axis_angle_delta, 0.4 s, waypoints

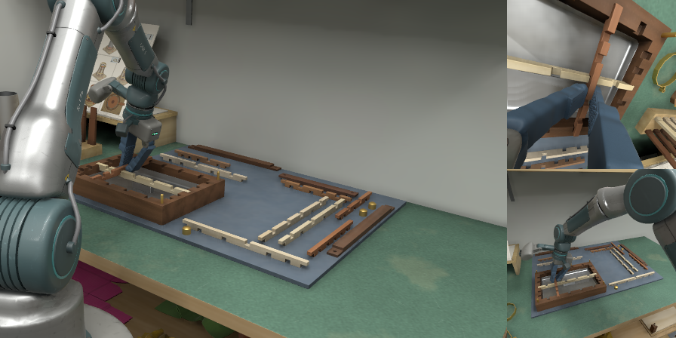R 565 352 59, 4 31 -95, -2 95 31, 9. Base. Camera -363 -600 506, 80 51 -32, 55 -83 6

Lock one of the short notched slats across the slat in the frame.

position: 0.1 0.0 -0.8; rotation: 0.09 1.00 0.03 1.7; gripper: 0.0
base: 0.0 0.0 0.0
